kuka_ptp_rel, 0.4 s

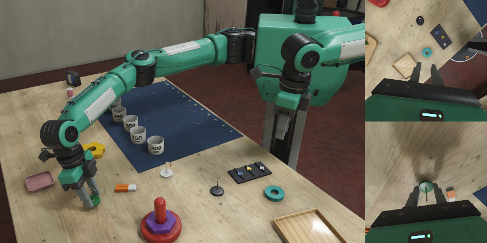R joints 92 45 -105 35 116 -87 75, 727 -553 28, -2 26 -97, -100 -6 0, 38. L joints 120 6 -108 79 -55 80 -39, 585 -71 220, -2 -7 -100, -97 26 1, 27. Torso joints 571. Base. Camera 1362 -147 680, -84 -20 -50, -22 97 -1

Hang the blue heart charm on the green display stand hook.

R: PTP_REL {A1 8.31, A2 -0.08, A3 -2.20, A4 1.13, A5 2.24, A6 -8.77, A7 -3.14}
R: GRIP(29.0)
L: PTP_REL {A1 4.71, A2 -3.21, A3 -5.90, A4 5.93, A5 2.04, A6 -11.33, A7 41.19}
